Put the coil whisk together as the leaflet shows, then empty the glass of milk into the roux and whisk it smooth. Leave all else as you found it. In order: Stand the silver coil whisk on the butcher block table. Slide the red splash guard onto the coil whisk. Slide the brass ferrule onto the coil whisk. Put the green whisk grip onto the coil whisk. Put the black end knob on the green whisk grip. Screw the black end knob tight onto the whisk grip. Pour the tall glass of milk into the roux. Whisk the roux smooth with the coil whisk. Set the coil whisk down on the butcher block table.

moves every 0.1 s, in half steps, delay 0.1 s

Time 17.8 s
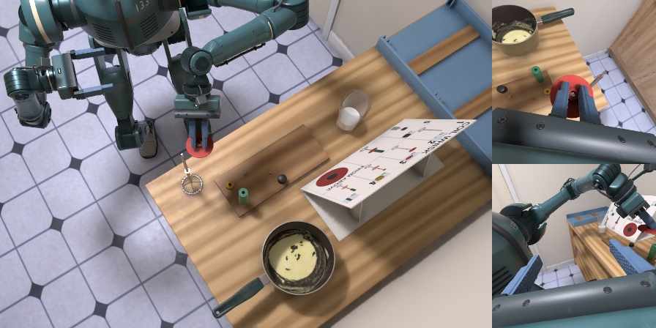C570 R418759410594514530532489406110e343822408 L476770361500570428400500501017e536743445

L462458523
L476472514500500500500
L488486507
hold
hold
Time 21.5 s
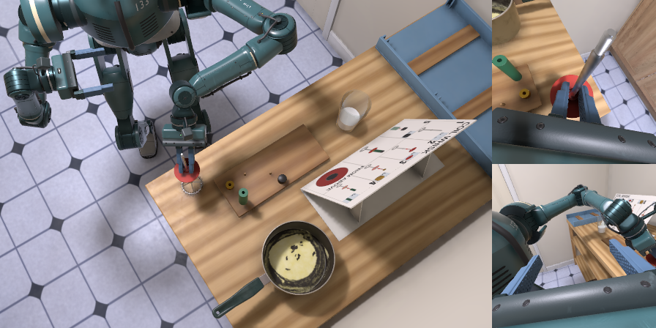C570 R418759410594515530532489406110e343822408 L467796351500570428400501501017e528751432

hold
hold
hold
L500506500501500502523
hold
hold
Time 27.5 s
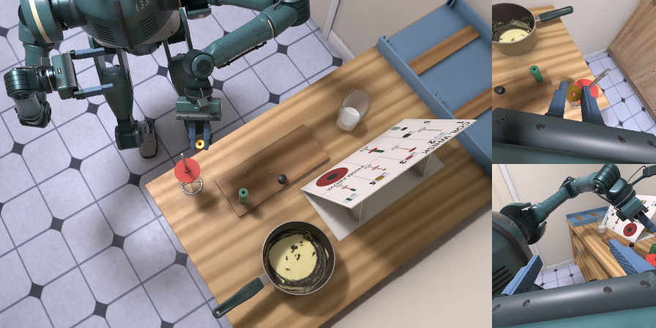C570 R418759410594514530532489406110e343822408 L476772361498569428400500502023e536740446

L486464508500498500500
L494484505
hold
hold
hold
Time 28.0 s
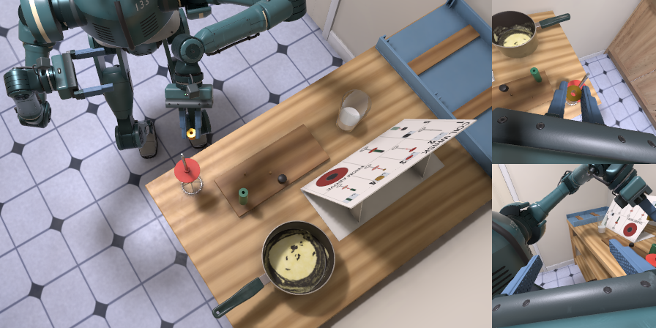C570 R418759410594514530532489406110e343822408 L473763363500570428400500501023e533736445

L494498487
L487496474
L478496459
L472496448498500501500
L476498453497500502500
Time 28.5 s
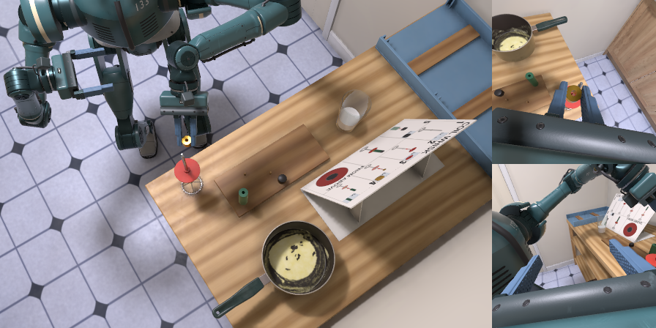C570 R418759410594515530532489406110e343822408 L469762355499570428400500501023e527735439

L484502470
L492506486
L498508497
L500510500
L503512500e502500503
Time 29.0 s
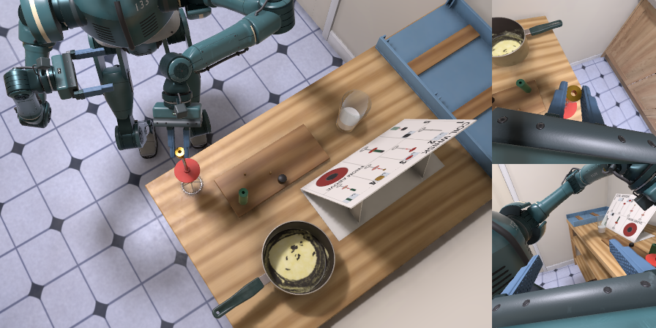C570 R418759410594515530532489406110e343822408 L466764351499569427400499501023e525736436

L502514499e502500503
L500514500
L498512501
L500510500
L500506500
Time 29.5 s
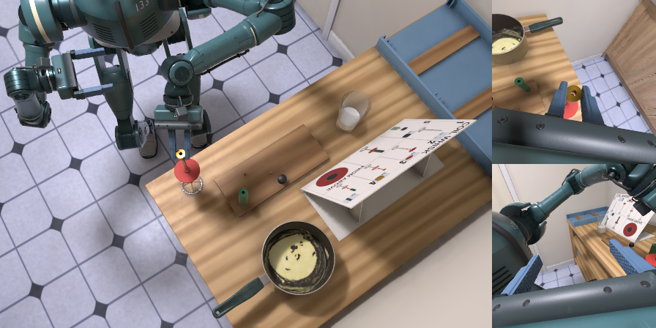C570 R418759410594515530532489406110e343822408 L466767350499569428400499501023e525736436

hold
hold
L500508500
L500518500
L501528502
L500548500
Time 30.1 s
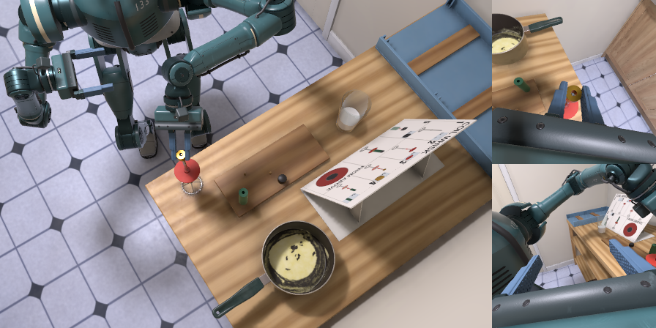C570 R418759410594515530532489406110e343822408 L466768351499568427400499501023e526737436

L500576500506500501500
L502596499
L500568500e505522493
L498562504
L500556500
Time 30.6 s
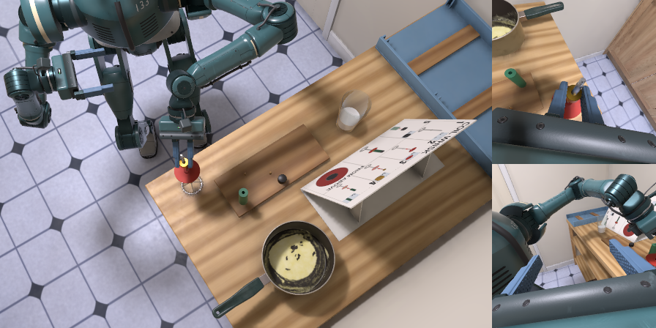C570 R418759410594515530532489406110e343822408 L467784351499569428400499500022e527743434

L500546500
L501530502
L500518500
L500510500
hold
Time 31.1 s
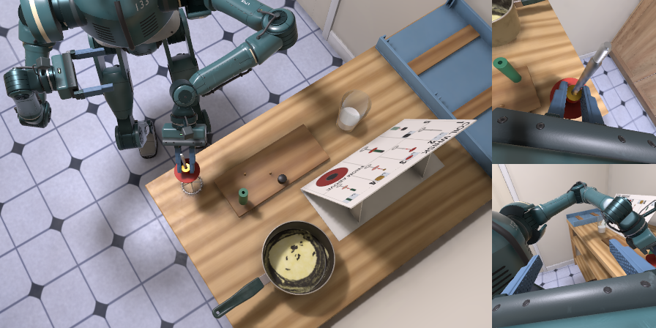C570 R418759410594515530532489406110e343822408 L467794351499569427400499500022e528748432

hold
hold
L500504500501500502522
hold
hold
hold
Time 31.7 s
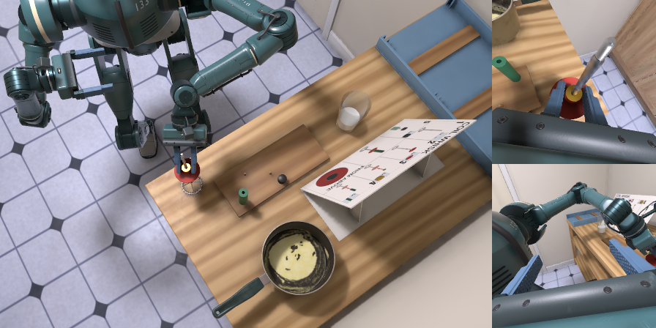C570 R418759410594515530532489406110e343822408 L467795351499569427400499500034e528748433

hold
hold
L499494506
L500488516
L502484534
L506484559
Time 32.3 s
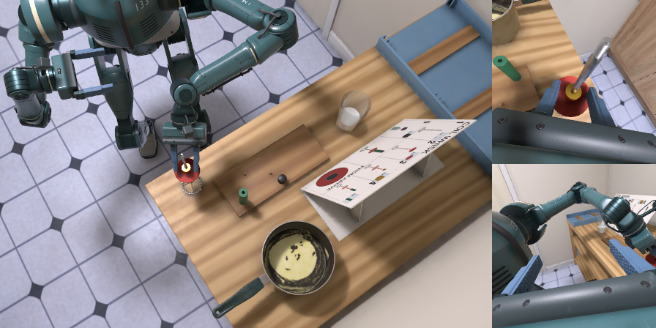C570 R418759410594514530532489406110e343822408 L467794352499569428400498501044e529748433

L529494553502496499506e528492539
L565510520504492499500e531502542
L588526489507490499500
L593536475507490499500
L589542470506496498500
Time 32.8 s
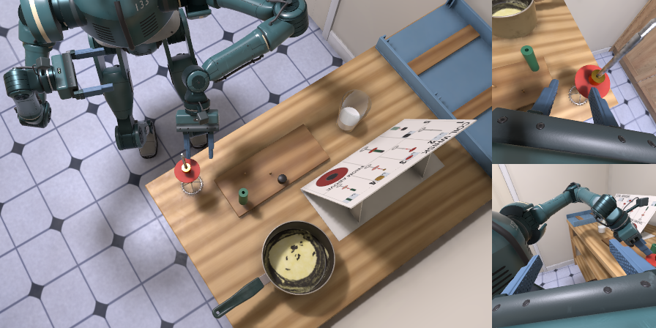C570 R418759410594514530532489406110e343822408 L481795359503571430400499495050e538750445

L583548470506502498500
L577552472507506499500e516524520
L571552474506506501500e511520514
L558544480504506499500e507516509
L538532487e504512505
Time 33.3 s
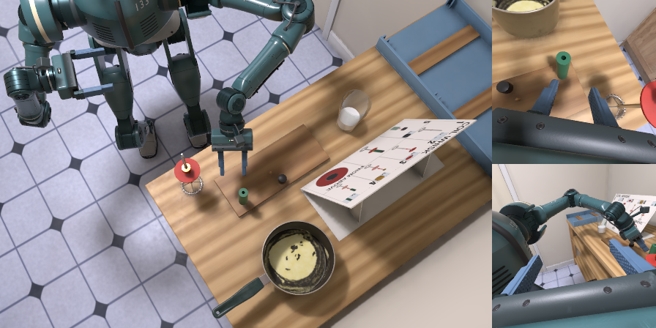C570 R418759410594515530532489406110e343821408 L501807353502575434400500497050e542755450

L522514493502504499500e501506502
L509506498500502500500e500502500
hold
L498500501
hold
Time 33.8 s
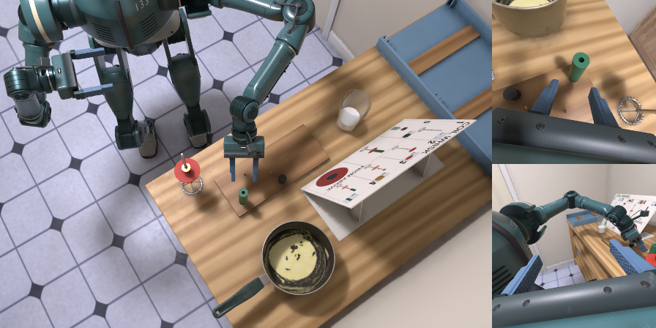C570 R418759410594515530532489406110e343822408 L507812351501576435400500499050e542757451

L499502496
L498506488
L498514478
L498524466
L498526458
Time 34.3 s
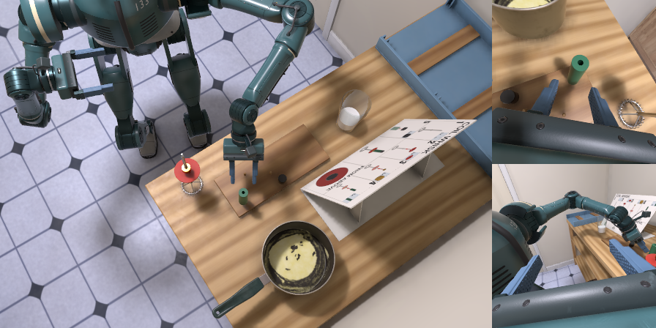C570 R418759410594515530532489406110e343822408 L506813349501576435400500499050e541757448

L499522460
L500512467
L500506477
L499502486
L499500493
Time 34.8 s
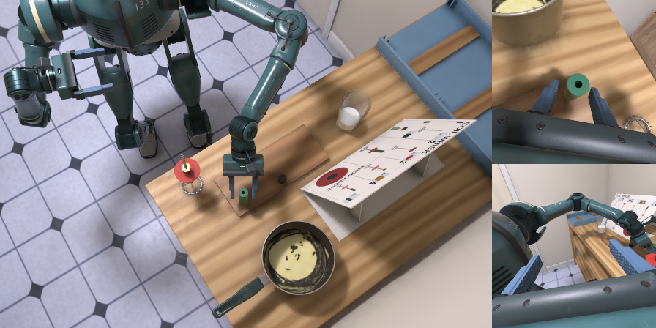C570 R418759410594515530532489406110e343821408 L506818339501576435400501499050e537760441

hold
hold
L500500500500500500460
L500500500500500500460
L500500500500500500460
L500500500500500500460
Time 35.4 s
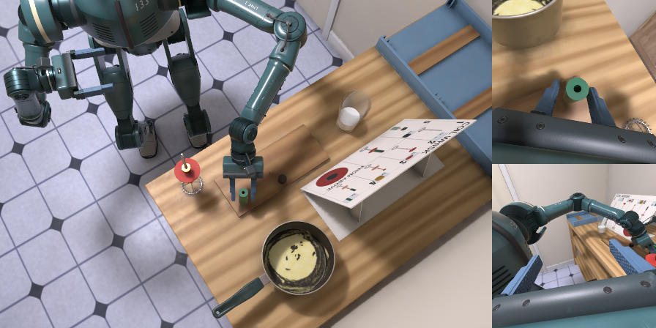C570 R418759410594515530532489406110e343822408 L506818338501576435400500499041e536760440

hold
hold
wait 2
L500490500
L500476500
L500452500
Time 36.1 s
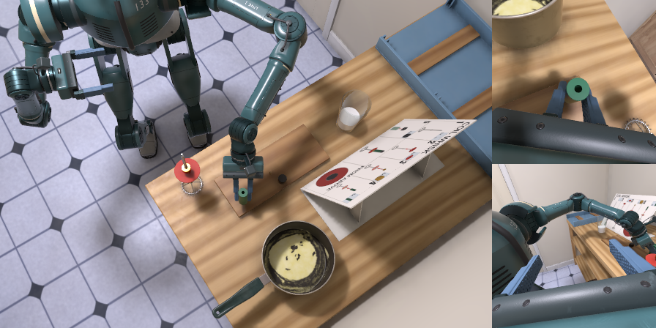C570 R418759410594515530532489406110e343822408 L506817338501576435400500499026e536760440

L497436502e499468506
L486426514
L474424525
L468420530
L465420533
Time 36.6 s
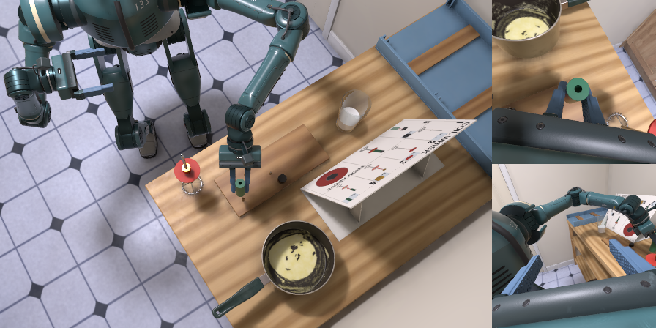C570 R418759410594514530532489406110e343822408 L502798342501575434400500499026e537751444

L463420534
L463420534502502499500e494460512
L463420534e492456512
L463420534
L463420534
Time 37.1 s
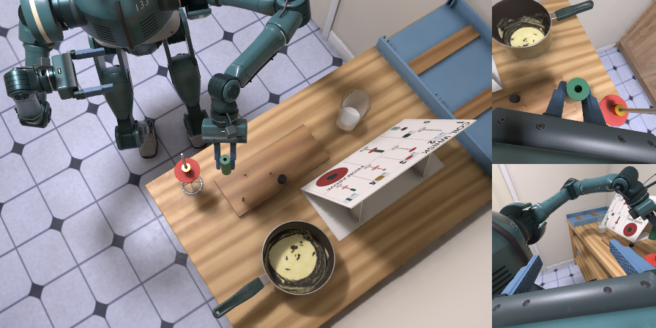C570 R418759410594514530532489406110e343822408 L493778350500576435400501500026e536742446

L463420534
L464426531
L470436526
L479454519
L487472513
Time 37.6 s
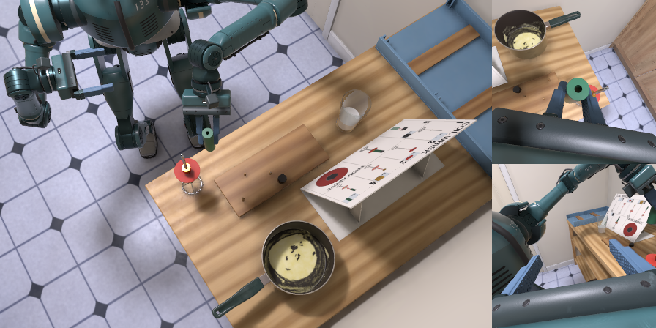C570 R418759410594514530532489406110e343822408 L483758359500576435400500500026e533733448

L494486505
L498496501
hold
hold
L492498496
L481494489
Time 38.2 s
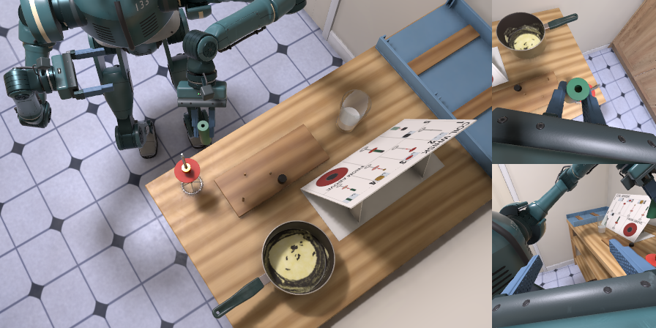C570 R418759410594515530532489406110e343822408 L482754361500576435400500501026e532732448

L467490478e471480477
L454488470
L448492470
L451498470
L463500476
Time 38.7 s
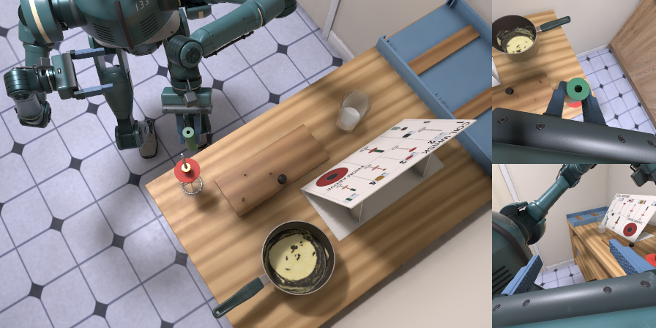C570 R418759410594514530532489406110e343822408 L472752355500576435400500500026e524727441

L476502486
L489504493
L498508497
L500512500
L501512502
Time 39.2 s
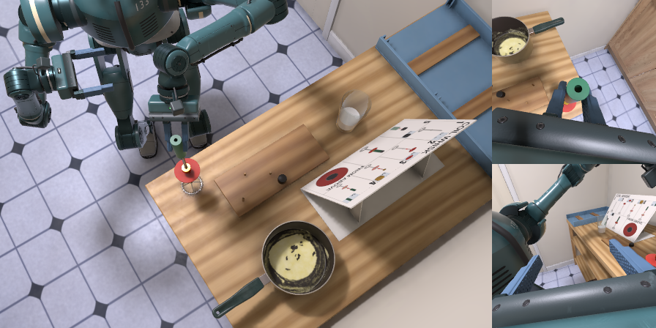C570 R418759410594515530532489406110e343822408 L466753351500576435400500501026e520727436

L501512502
L500514500
L500512500
L500510500
hold
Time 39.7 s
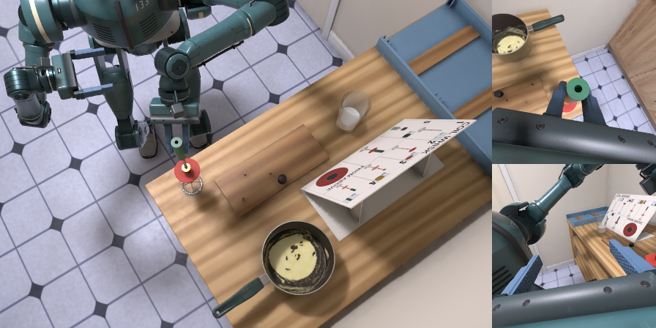C570 R418759410594515530532489406110e343822408 L466757351500576435400500500026e520728436

L500502500
hold
hold
L500508500
L500520500
L500534500
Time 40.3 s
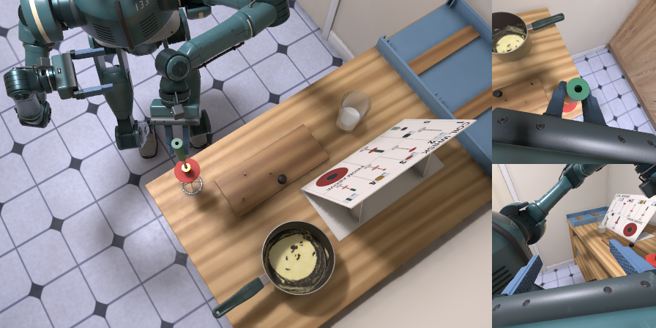C570 R418759410594514530532489406110e343822408 L466759351500576435400500500026e521729436

L500544500
L500560503e510516497
L501568502e510520497
L500564500e509522495
L500554500e508522494
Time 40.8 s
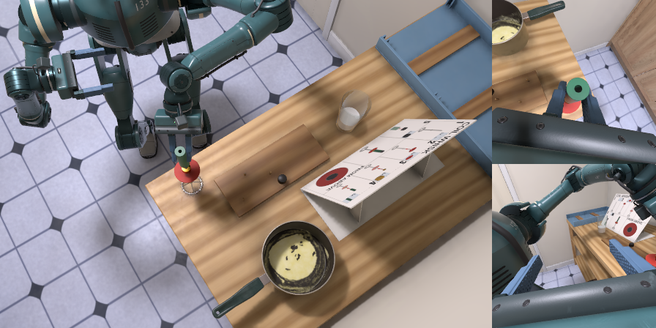C570 R418759410594515530532489406110e343822408 L467774351500576435400500500026e523733435

L498536501e506516495
L500522500e503508498
L500510500e500500500
hold
L500506500
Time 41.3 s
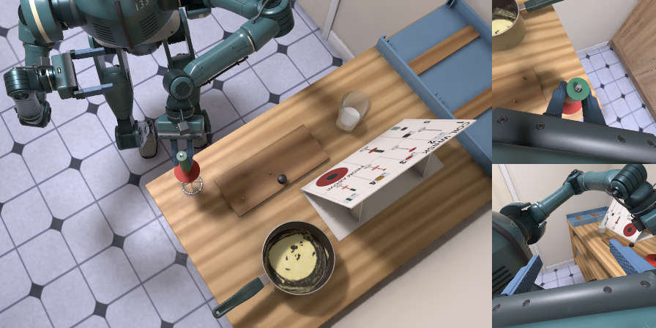C570 R418759410594515530532489406110e343822408 L467780351500576435400500500026e524736434

hold
L500506500500500500524
hold
hold
hold
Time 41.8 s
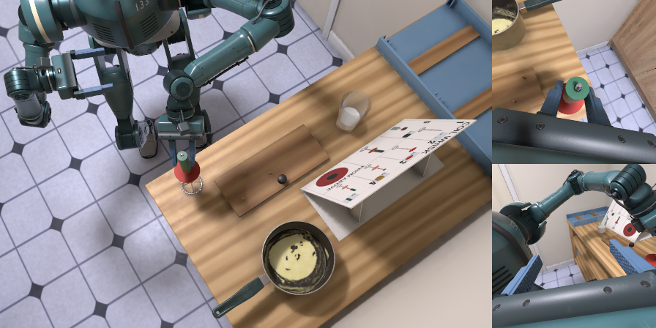C570 R418759410594515530532489406110e343822408 L467781351500576434400500500045e524737434

hold
hold
R502502499500500500460 L498498501
R507508492501504502460 L500492510
R514518482502508503460 L500484523
R525536465502514506460 L504484548
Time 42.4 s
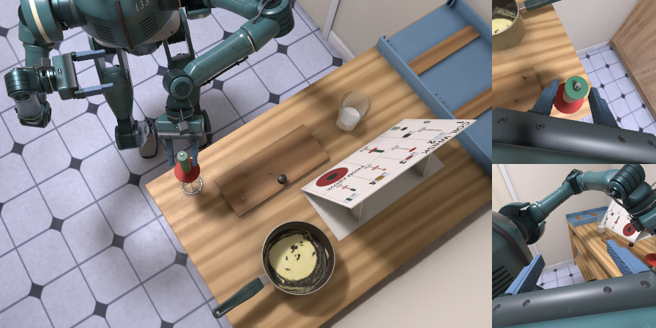C570 R418760409595515529531490405098e343822408 L466780352500576435400500500050e524736434

R537552450503520510460 L514490566504500499497
R545562441504524512462 L541514549513500500500
R548564434504528512500 L569538522523500500500
R548568432504530512500 L585554501527500499500
R548568432504528512500e518516514 L588554492527500499500e524526517
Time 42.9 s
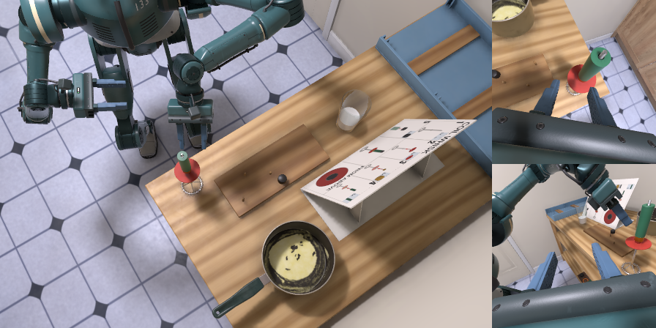C570 R428774396597522512513495401053e343825413 L475782363500581441400500500047e532738443

R546568433506528513500e523514510 L587554490526500500500e516524510
R546568433506530513500e523510507 L587554490526498500500e511524504
R546568433504530512500e528510506 L587556490527498499500
R546568433504528512500e534510504 L585554489527500499500
R546568433506528513500e537508501 L587552487526500500500
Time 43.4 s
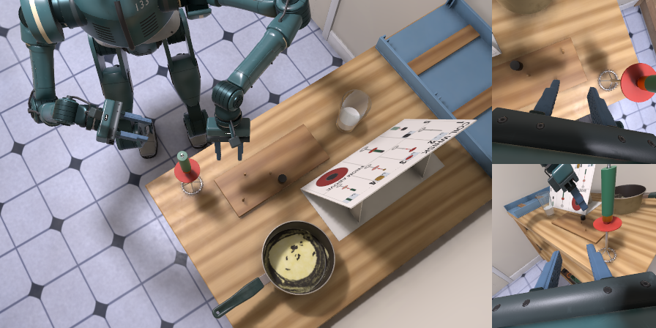C570 R442792378593534488487499401042e348829415 L498797361500593463400500500047e537745445

R545566434506528513500e541506501 L587552490526500500500
R542564436504528512500 L587552490527498499500
R537558443503526510500 L585552489527498499500
R528542458502518509500 L581548489524500499500
R519524475501512504500 L572542491522500498500
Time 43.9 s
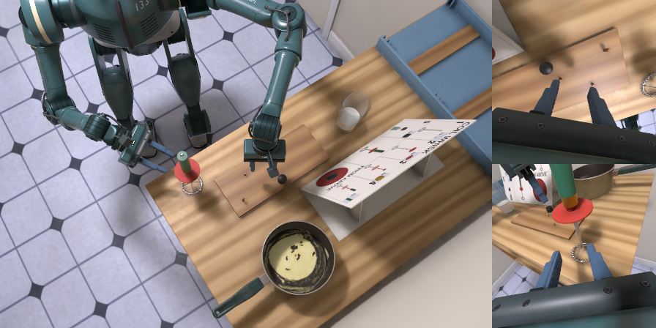C570 R453810361583545467463500407042e359830416 L522811358500599488400500499047e534752439

R508510488501506502500 L553530493514500499500
L533520497509500498500
L516508498504500499500
hold
hold
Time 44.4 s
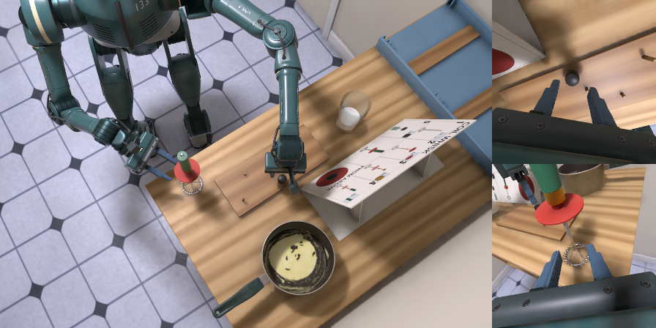C570 R456813358580547464459500409042e362830415 L535819357500600501400500500047e529757431

L500500500
hold
L501508502
L503518500
L504530499
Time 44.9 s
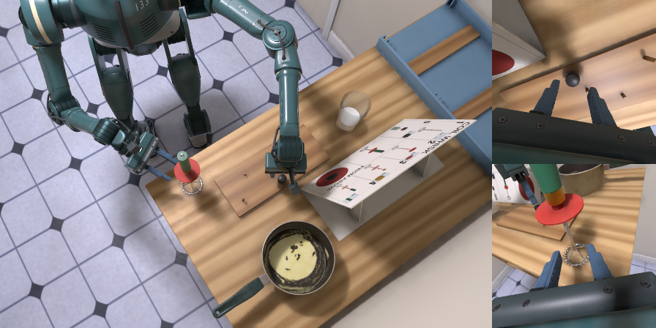C570 R456813358580547464459500409042e362830415 L535820357500600500400500500047e529757431

L504536499
L503534500
L501528502
L502522499
L500518500
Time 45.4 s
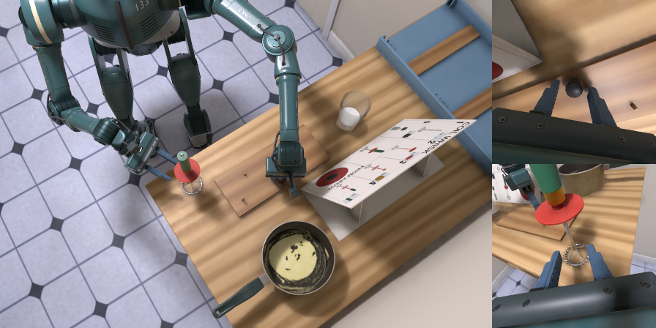C570 R456813358580547464459500409042e362830415 L536828357500600501400500500047e529761430

hold
L500502500
hold
L500500500500500500460
L500500500500500500460
L502500499500500500460
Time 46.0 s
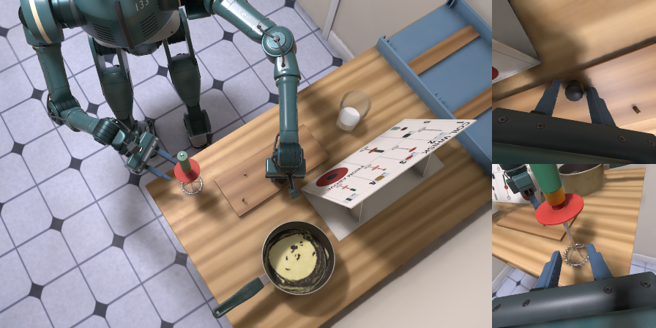C570 R456813358580547464459500409042e362830415 L536830357500600500400500500041e529763430

hold
hold
hold
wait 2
R509504495 L500488500
R522506493 L497472500
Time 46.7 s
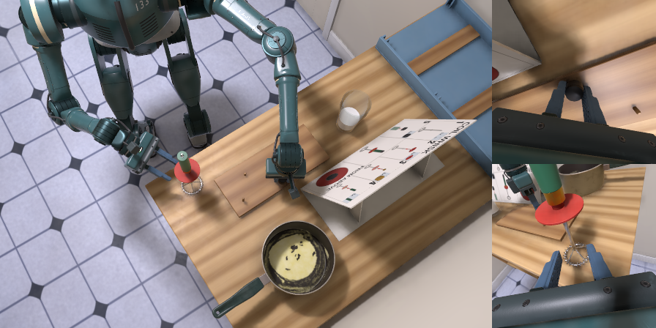C570 R456813358580547464459500409042e362830415 L536830357500600501400500500027e529763430

R537510489 L487452500500498500500
R546512484 L474438503500496500500
R546510484 L453430502500494500500
R540508486 L434432501502492499500
R530504489 L427432501502492499500e485456494
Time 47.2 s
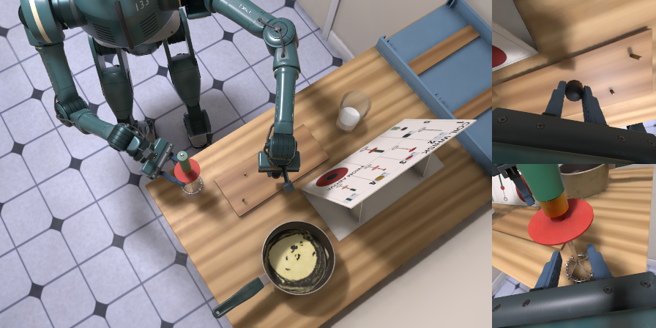C570 R468816354580547464459500409042e371828413 L526813357500600500400500495027e529754431

R521502491500500500460 L424432501500492500500
R512498496500500500460 L427432501500492500500
R503500498500500500464 L426432503500492500500
L427432501500492500500
L424432501500492500500
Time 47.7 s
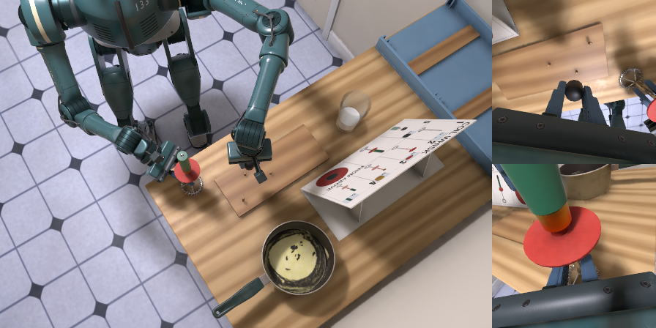C570 R471816352580547464459500409014e373827412 L508796357501600500401501489027e525745430

L427434501501492502500
L427434501500492500500
L426432500500492500500
L424434501500490500500
L426434503500492500500
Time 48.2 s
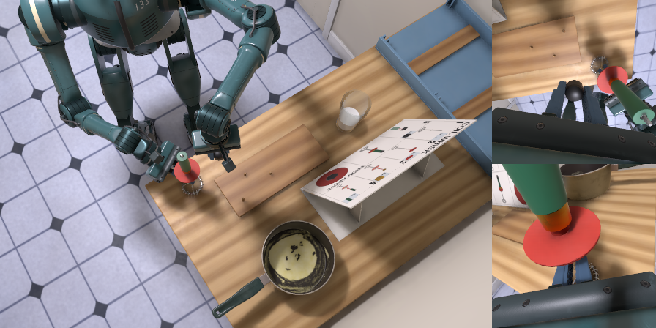C570 R470816352580547464459500409007e373827412 L485776358500600500402500480027e512734425

L427436501500492500500
L429448500500492500500
L436466500
L452484500500498500500
L467498500
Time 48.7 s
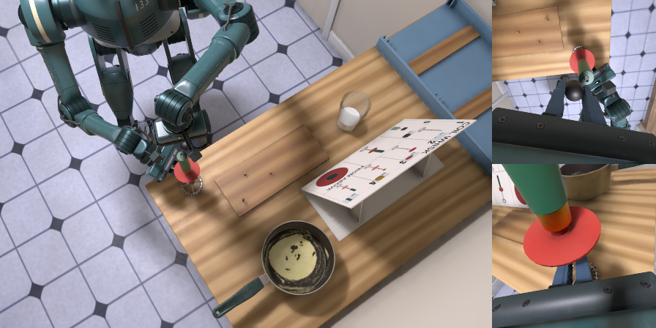C570 R470816352581547464459500409007e373827412 L469764358501600500403501475027e501729422

L483504501
hold
L500500500
hold
L502500499
L504500489
L505500481
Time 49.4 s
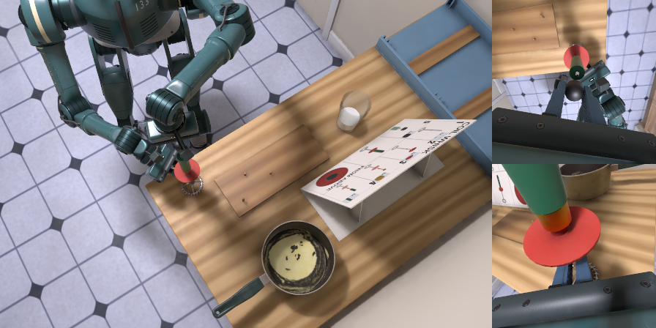C570 R470816352580547464459499409007e373827412 L466764358500600500403500475027e499729421

L506500475
L505500478
L503506488
L500512500
L497514505
